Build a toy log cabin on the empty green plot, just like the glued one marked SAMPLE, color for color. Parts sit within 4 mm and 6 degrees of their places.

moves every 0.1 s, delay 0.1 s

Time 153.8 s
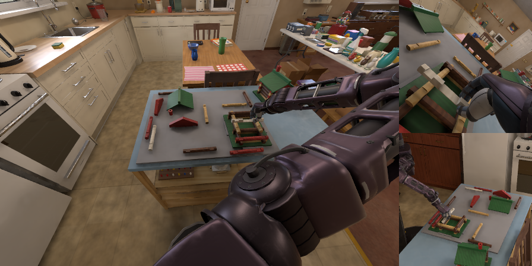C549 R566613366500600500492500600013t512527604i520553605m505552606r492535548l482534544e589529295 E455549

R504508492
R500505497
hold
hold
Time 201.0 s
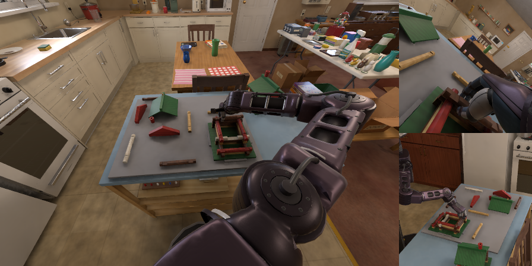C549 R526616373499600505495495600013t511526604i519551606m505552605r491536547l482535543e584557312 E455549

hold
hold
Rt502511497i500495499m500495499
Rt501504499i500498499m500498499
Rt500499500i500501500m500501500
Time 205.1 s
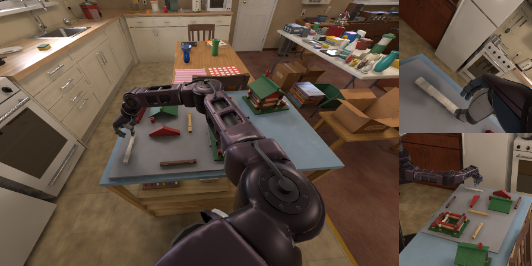C549 R418618346501600500400501492026t513520605i519559606m505559605r491533556l482533550e506562337 E455549

R499510499501500501500
hold
hold
hold
hold
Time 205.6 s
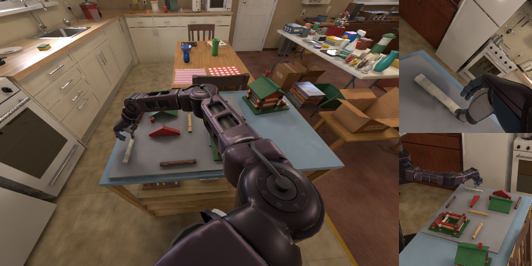C549 R417622346500600500400500492026t513520605i519559606m505559605r491533556l482533550e503565336 E455549

hold
R501499498
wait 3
R500503499
R500507500
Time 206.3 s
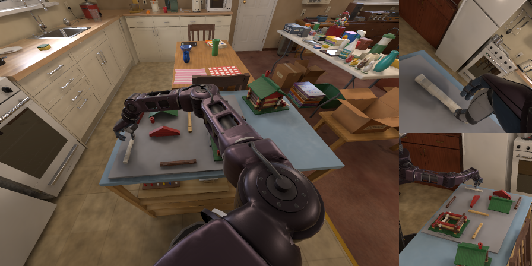C549 R417622346500600500400500492026t513520605i519559606m505559605r491533556l482533550e504565336 E455549

R500513500
R500516499
R500515499
R500511499
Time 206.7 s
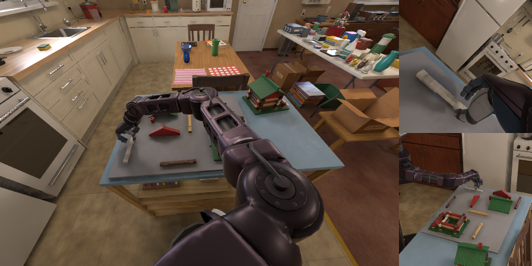C549 R417627346500600500400500492026t513520605i519559606m505559605r491533556l482533550e503568336 E455549

R500506499
hold
hold
Rt500506500i500494500m500494500
Rm500490500
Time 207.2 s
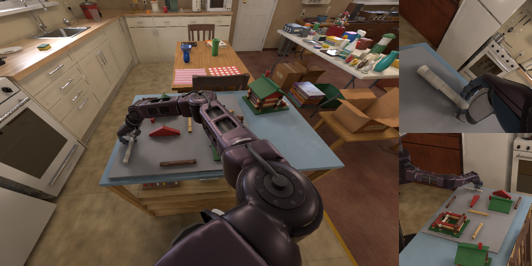C549 R417630346500600500400500492026t513520605i519559606m505559605r491533556l482533550e503570335 E455549

Rt500505500i500494500m500495500
Rt500505500i500494500m500497500
Rt500505499i500497499m500498499
Rt501510497i499496498m500495498r500500498l501500498
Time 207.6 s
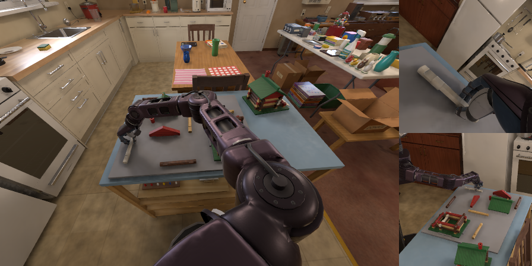C549 R417630346500600500400500492016t513525605i520553606m505553606r491533556l482533550e503570335 E455549

R500499499t501515495i499494497m500493497
R500491499t501514495r500500497l501500498e500491502
R501482499t501514495i499492498m499492497l500500498e504488503
R507470500500502500500r500500498l500500498e511481506
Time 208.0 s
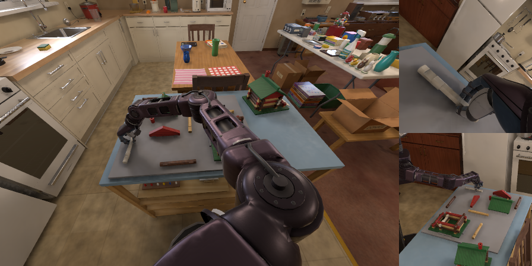C549 R417629346500600500400500492013t513526605i520552605m506552605r492533554l482533548e503569335 E455549

R516464501500504500500r500500498l500500498
R529465503500509500500
R540472505500514500500r500500498l500501498
R546482506500518500500
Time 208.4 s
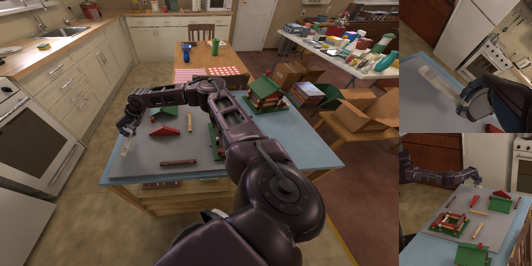C549 R424616347500600500400500498013t513526604i520552606m505551605r492533551l482533546e511560338 E455549

R548489507499519500500m500494497r500501498l500501498
R548494507499519499500
R549497507500519499500
R549499505500519499500r500501499
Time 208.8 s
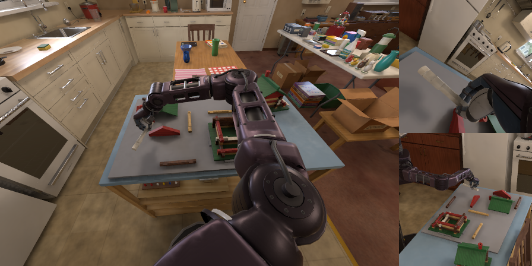C549 R443610350500600500403500524013t513526604i520552606m505551605r492534549l482535544e531555339 E455549

R549500504500519500500
R549500503500518500500
R550499502500519499500
R549499500499519499500r500501499
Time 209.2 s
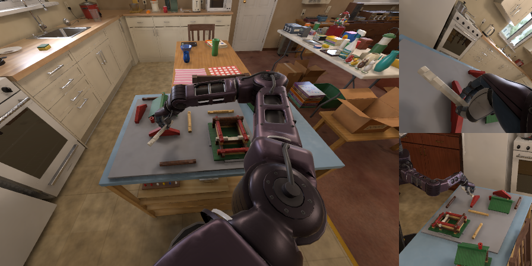C549 R463610353500600500413499550013t513526604i520552606m505551605r492535548l482535543e550556335 E455549

R549500499499519499500
R549500498500518500500
R549500497500518500500
R549500496500519499500
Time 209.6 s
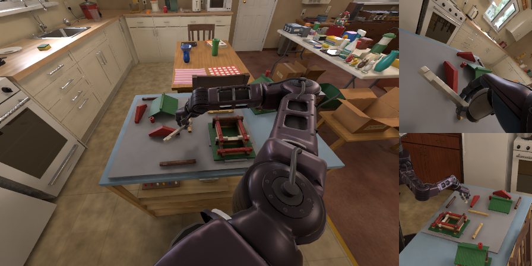C549 R484610353500600500430500571013t513526604i520552606m505551605r492536547l482535543e567556327 E455549

R549500495499519499500
R549500494500519499500
R549500493500519499500
R548500492500519500500
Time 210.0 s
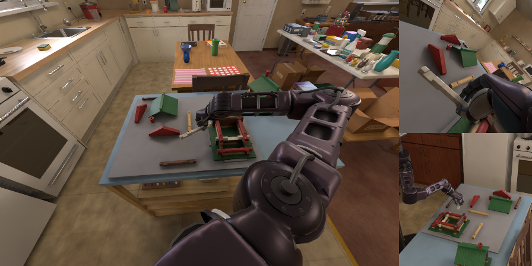C549 R504610352500600500451500587013t513526604i520552606m505551605r492536547l482535543e581556315 E455549

R548499492499519500500
R549500492499519499500
R548500493500518499500
R546500493500514499500
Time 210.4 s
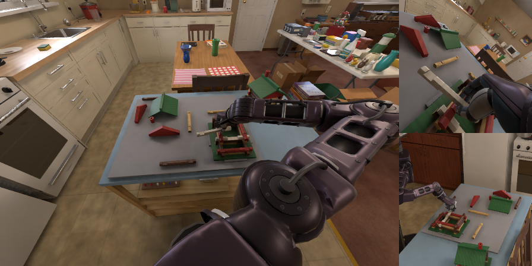C549 R525610349500600499477501597013t513526604i520552606m505551605r492536547l482535543e592555299 E455549

R541500493500509500500
R530502495500505500500
R519503497
R509502499
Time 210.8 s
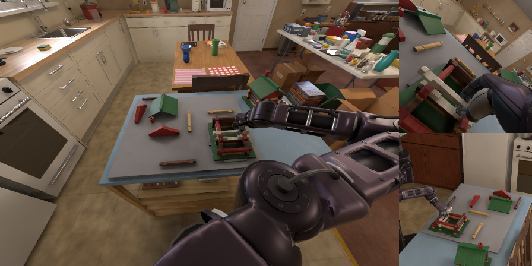C549 R542611346499600500492500600013t513526604i520552606m505551605r492536547l482535543e598552284 E455549

hold
hold
R498500500
hold
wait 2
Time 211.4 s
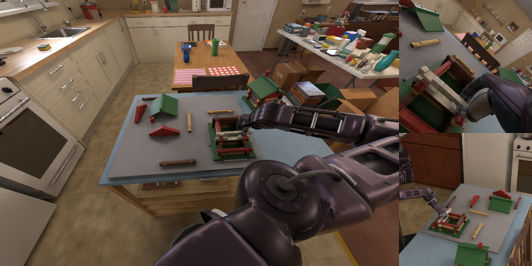C549 R544611346500600500492500600013t513526604i520552606m505551605r492536547l482535543e599552282 E455549

R497500501
hold
R498501500
hold
hold
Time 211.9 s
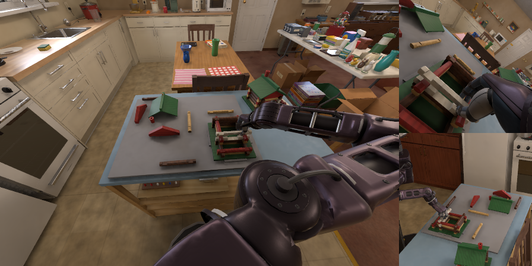C549 R544611346500600500492500600013t513526604i520552606m505551605r492536547l482535543e599552283 E455549

R499499500
R499500500498500500500
R500503500496499501500t500515495m500494498
R500504501495498502500
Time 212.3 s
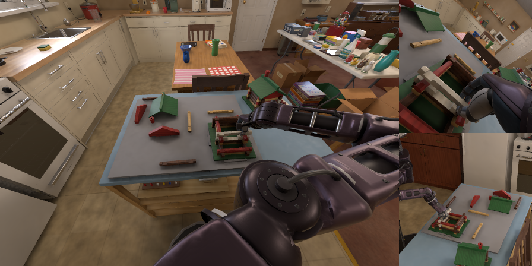C549 R544612346500600498492502600013t513526604i520552606m505551605r492536547l482535543e598552283 E455549

R499504501494498502500
R499504501495498502500
R499505501
R499505500499500500500
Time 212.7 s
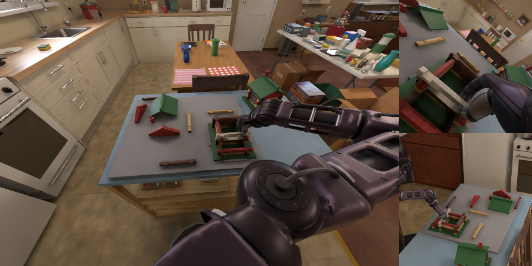C549 R544614346497600491489509599013t512526604i520551606m505552605r492536547l482535543e598550284 E455549

R498505499
hold
hold
R499501500
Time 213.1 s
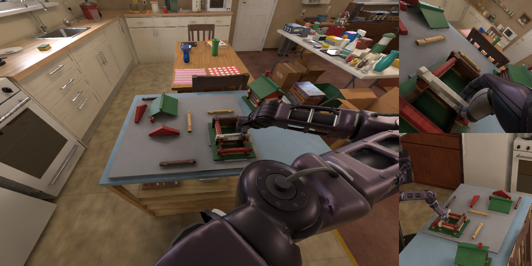C549 R544615346497599490489509599013t512526604i520551606m505552605r492536547l482535543e598551285 E455549

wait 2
R499498500t502514496
R499495500
R499496500501502498500
R498499500502504497500
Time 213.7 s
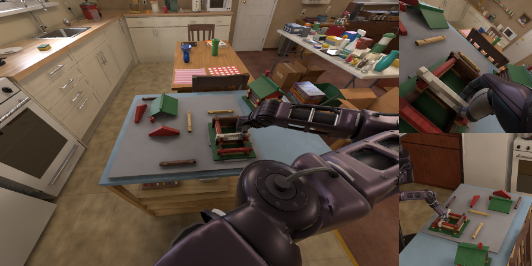C549 R544614346497599490489509599013t512526604i520551606m505552605r492536547l482535543e598550285 E455549

R498501500501504497500
R498503500
R499504499
R499504499
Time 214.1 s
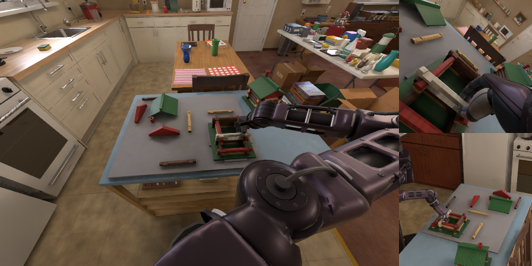C549 R544615346500600492494508599013t512526604i520551606m505552605r492536547l482535543e597551286 E455549

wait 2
Rt502511497i499494498m500495498
Rt501504499i500498499m500498499
Rt500499500i500501500m500501500
Rt500497500i500503500m500503500
Rt500495500i500505500m500505500
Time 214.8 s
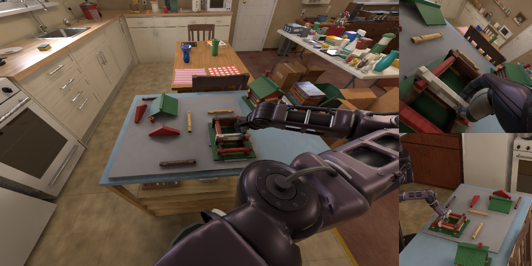C549 R544616346500600492494508599015t512525605i520552605m506552605r492536547l482535543e597551286 E455549

Rt500494500i500507500m500507500r500500501l500500501
Rt500497500i500505500m500504500r500498505l500498505
Ri500502500r500499504
R499498500l500500502
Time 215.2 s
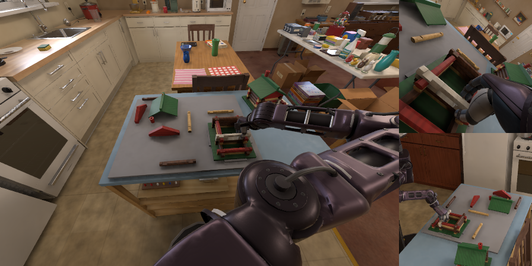C549 R544616346500600492494508599027t512519605i520559605m506559605r492535549l482534545e597551286 E455549

R499491500t500501500r500500502l501500501
R498483502l501500501
R495480514l501499502
R491481529501500500500r500500502
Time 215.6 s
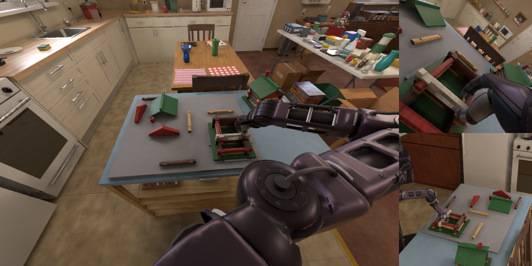C549 R544612347500600492494508599027t512520605i520559605m506559605r492534553l482533548e597550286 E455549

R488487543502500500500l500500501e487508533
R486492551502499500500r500500502
R485497554503499500500
R485499554
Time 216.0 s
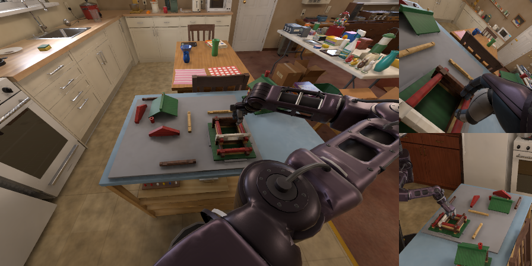C549 R540607362499600493493507600026t512520605i520559605m506559605r492534555l482533550e593552298 E455549

R485501554503500499500
R485504554504500499500
R486511553
R487517549503500500500
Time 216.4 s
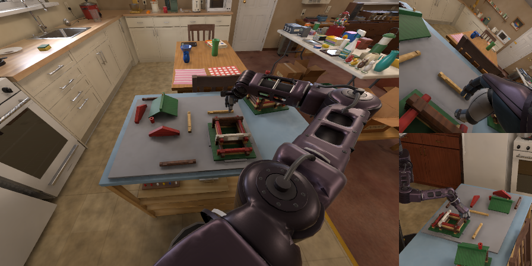C549 R534607385500600496493504600026t512520605i520559605m506559605r492534555l482533550e582554313 E455549

R490525539503499500500
R493530527
R496527514503500499500
R499520505
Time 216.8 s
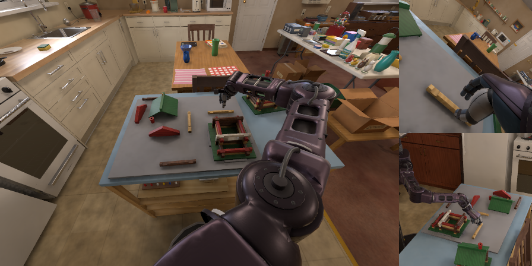C549 R530617401500600498492502600026t512520605i520559605m506559605r492534555l482533550e570558324 E455549

R500510501
hold
hold
R500499499500500500500
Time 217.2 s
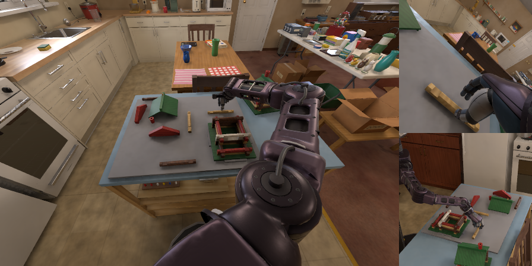C549 R530622403500600500492500600026t512520605i520559605m506559605r492534555l482533550e568559326 E455549

hold
hold
R499503498
R499508498
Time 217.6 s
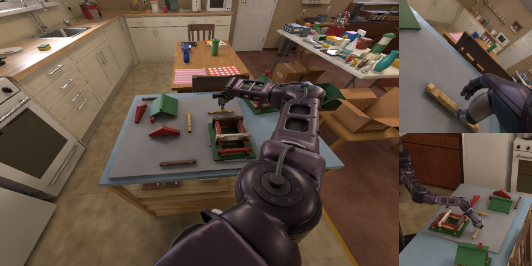C549 R530622403500600500492500600026t512520605i520559605m506559605r492534555l482533550e568559326 E455549

R499513498
R500516499
R500514499500500501500
R500511499
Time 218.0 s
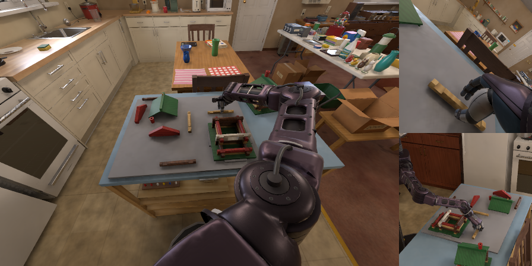C549 R530628403500600500492500600026t512520605i520559605m506559605r492534555l482533550e567560326 E455549

R499506499
hold
hold
Rt500506500i500494500m500495500
Ri500490500
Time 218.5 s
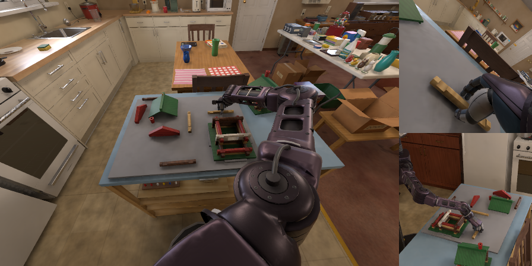C549 R530630403499600500492500600026t512520605i520559605m506559605r492534555l482533550e566561327 E455549

Rt500505500i500494500m500495500
Rt500505500i500495500m500495500
Rt500500499i500499500m500495500
Rt501506498i499495498m500498498
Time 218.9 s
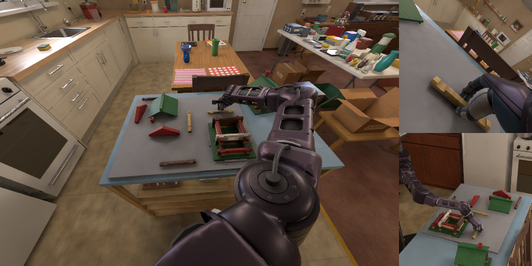C549 R530630403499600500492500600016t512525605i520553606m506553606r492534555l482533550e566561327 E455549

Rt501512496i499493497m499497497r500500498l500500498
Rt502516495i499492497m499496497
R500498498i499493498r500500497l501500498
R500491499t502514496l501501498
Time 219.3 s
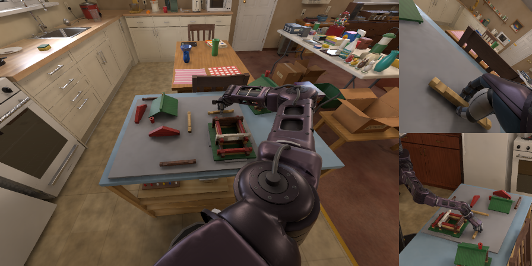C549 R530630403499600500492500600014t512525604i520551605m505552604r492534554l482533548e566561327 E455549

R500482499500499500500r500500498
R500473497500494500500r500500498l500500498
R501469495500489500500
R502471494501485500500i499492497r500500498l500500498
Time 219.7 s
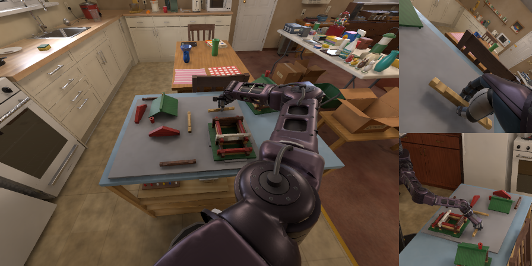C549 R530624402499600500489500599014t512526604i520552606m505553604r492534551l483534546e569559325 E455549

R502476492500482500500
R503479491500481500500r500500498l500501498
R504481489500481500500
R505483486500481500500
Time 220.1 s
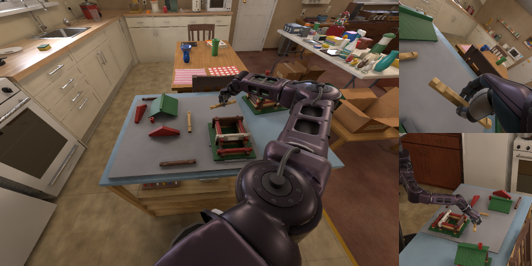C549 R531614400500600500466500594014t512526604i520551605m505553604r492534549l482534544e574557322 E455549

R506485483500481500500r499501499l500501499
R507488482500481500500
R507490481500481500500e512500489
R507493480500481500500e511501489
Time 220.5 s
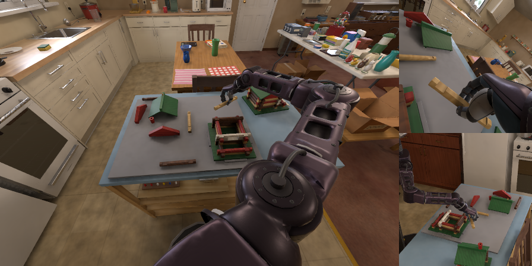C549 R534608394499600500442499582014t512526604i520551605m505553604r491535548l482535543e579555317 E455549

R508495480500481500500r500501499e510501490
R509496480499481500500e509499491
R508498479499480499500e507501492
R508499479500481499500
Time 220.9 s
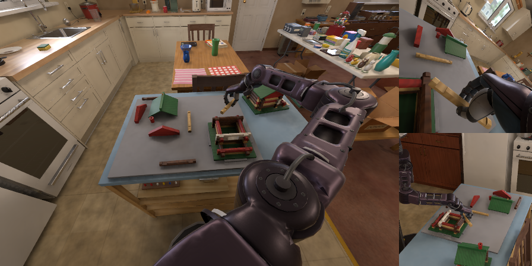C549 R537605386499600500422499563014t512526604i520551605m505553604r491535547l482535542e583554312 E455549

R508500480500481500500
R509500480499481500500
R508500479499481500500
R508499479500481500500
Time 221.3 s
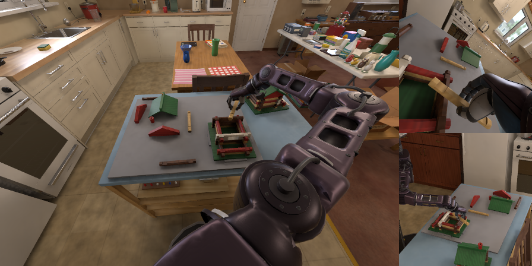C549 R541605378500600500408500540014t512526604i520551605m505553604r491536547l482535542e586555309 E455549

R508499479500481500500
R508500480500481500500
R508502480499481500500
R508504479499483499500
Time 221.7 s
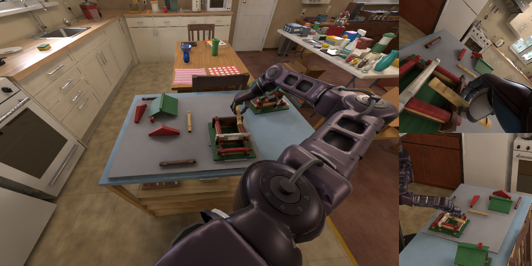C549 R545605369499600500401499513014t512526604i520551605m505553604r491536547l482535542e588555306 E455549

R508505479500486499500
R507507482500491500500
R504509488e503497494
R501507494499499500500e500495499
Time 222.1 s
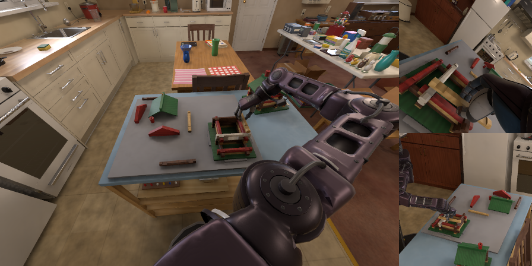C549 R548607361500600500400500493014t512526604i520551605m505553604r491536547l482535542e590555303 E455549

Re500498500
hold
hold
hold
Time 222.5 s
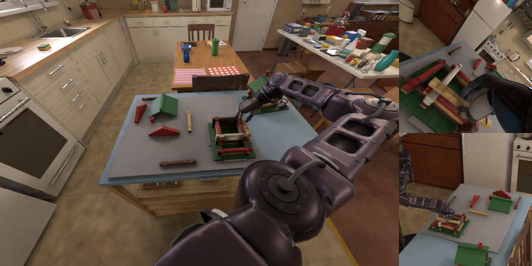C549 R549609360500600500400500492014t512526604i520551605m505553604r491536547l482535542e590554302 E455549

R499504500499502500500
R499508500498504500500
R499509500i498491497m500495499r500501500
R499507500500502500500
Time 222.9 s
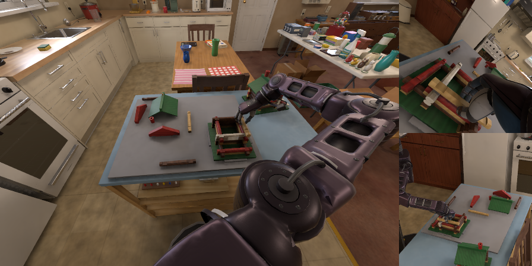C549 R549611360499600498400499496014t512526604i520551605m505553605r491536547l482535542e590554303 E455549

R499505499
R499504499
hold
hold
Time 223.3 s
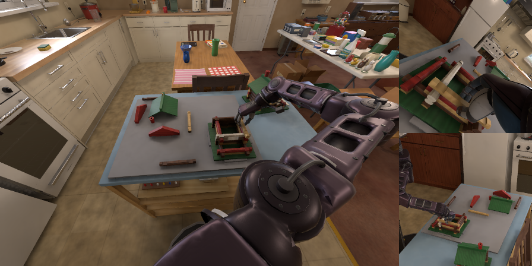C549 R549614360499600498400499497014t512526604i520551605m505553605r492536547l482535542e590554303 E455549

hold
R499497500
R499495500
R499496499501501501500
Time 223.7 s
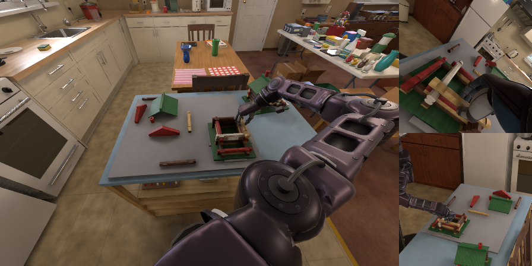C549 R549613360499600498400499497014t512526604i520551605m505553605r492536547l482535542e590554303 E455549

R498499499502501501500
R498501499
R498502499
R499503500
